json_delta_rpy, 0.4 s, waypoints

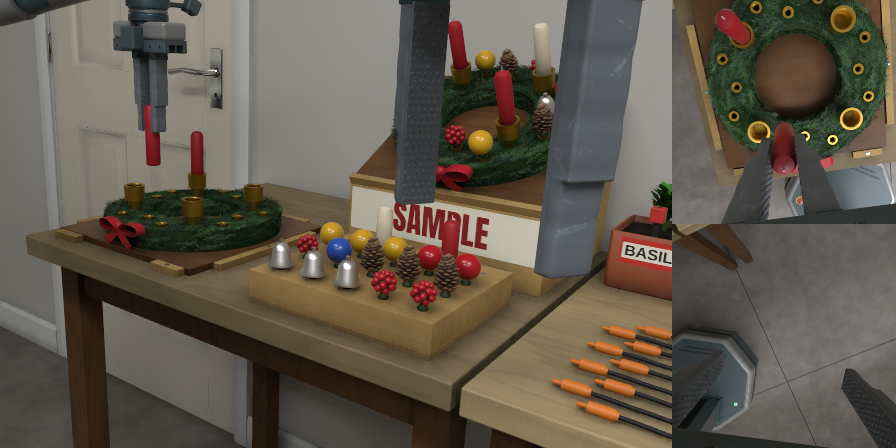R 456 -392 269, 0 0 -100, 0 -100 0, 128. L 412 507 198, 0 -1 -100, 52 -85 1, 22. Base. Camera 244 -697 358, 38 89 -26, 92 -38 4

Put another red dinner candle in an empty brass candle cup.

{"right": {"position": {"x": 0.0, "y": 0.1, "z": 0.0}}, "left": {"position": {"x": -29.9, "y": 32.0, "z": -3.9}, "rotation": {"roll": 0.3, "pitch": 0.3, "yaw": 0.0}, "grip": 0.00}, "base": {"forward": 0.0, "left": 0.1, "turn_left": 0.0}}
